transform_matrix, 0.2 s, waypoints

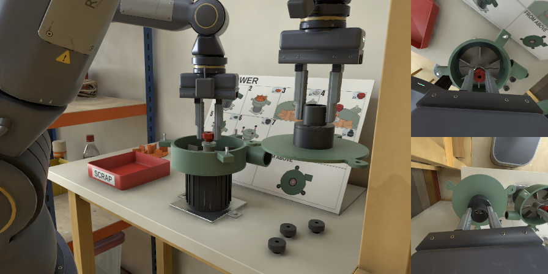R 469 -339 227, 0 0 -100, -20 98 0, 35. L 473 -112 159, 0 0 -100, 49 -87 0, 25. Base. Camera -8 -564 304, 70 68 -23, 69 -72 0
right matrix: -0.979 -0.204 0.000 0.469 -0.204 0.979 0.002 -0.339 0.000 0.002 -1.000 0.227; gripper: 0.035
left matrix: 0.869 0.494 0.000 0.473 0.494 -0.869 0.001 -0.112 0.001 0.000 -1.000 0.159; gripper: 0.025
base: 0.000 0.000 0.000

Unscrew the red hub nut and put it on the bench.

right matrix: -0.981 -0.194 0.001 0.469 -0.194 0.981 0.000 -0.339 -0.001 0.000 -1.000 0.229; gripper: 0.025
left matrix: 0.543 0.840 -0.001 0.473 0.840 -0.543 0.002 -0.113 0.001 -0.001 -1.000 0.159; gripper: 0.000
base: 0.000 0.000 -0.001
